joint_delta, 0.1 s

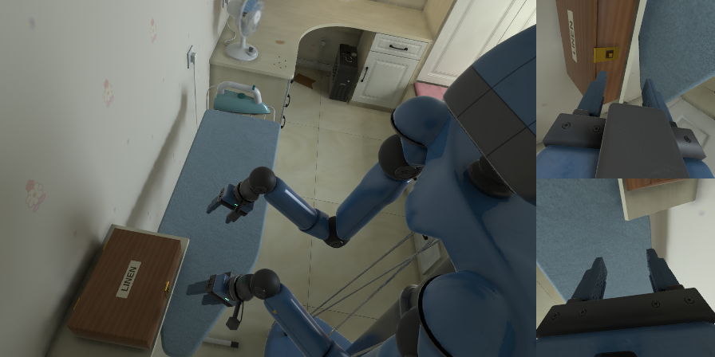R joints -2 4 128 -1 -103 91, 513 -204 1090, 50 1 -87, 87 0 50, 60. L joints -33 -4 118 -25 -71 -58, 515 42 1037, 76 -1 -65, -65 0 -76, 55. Torso joints 791. Base. Camera 403 446 2036, -2 -66 -75, -98 -13 14

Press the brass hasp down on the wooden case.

L494493564517420476507 B500500500
